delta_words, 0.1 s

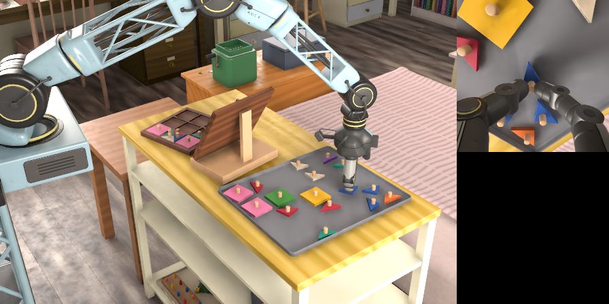R 303 941 1404, 1 100 0, 30 0 95, 5, tips 0 -17 176, 30 126 156, 0 11 179, -30 126 156. Base. Camera 983, -2 51 86, 100 4 0

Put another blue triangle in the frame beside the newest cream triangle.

R left 2 up 24 away 4 close 5t500507497i500502498m500489495r500502497 B500500500
